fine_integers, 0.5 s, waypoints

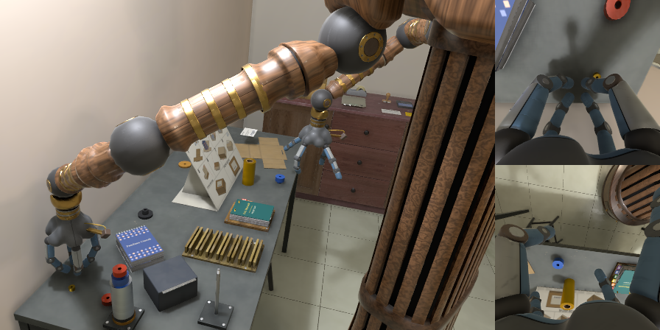R 497 -304 132, 0 0 -100, 8 100 0, 119, tips 0 -69 179, 146 0 158, 0 69 179, -146 0 157. L 619 634 42, 2 1 -100, -98 22 -1, 27, tips 0 23 179, 23 0 179, 0 -24 179, -23 0 179. Base. Camera -338 946 878, 61 -64 -46, -69 -72 7
49671,-30361,13214,1249,31374,9,11907,0,-6921,17925,14563,5,15755,4,6946,17904,-14593,3,15729,61908,63373,4194,-19506,24356,-31,2748,0,2341,17884,2343,-21,17888,-30,-2367,17864,-2342,-27,17902,0,0,0

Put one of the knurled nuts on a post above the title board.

49687,-30364,13181,1249,31374,29,11892,0,-6900,17926,14558,4,15754,4,6951,17903,-14597,3,15724,57798,66284,3963,-19581,24576,24,2757,0,2327,17883,2264,-16,17898,-30,-2378,17862,-2352,-26,17899,-5,-11,-4
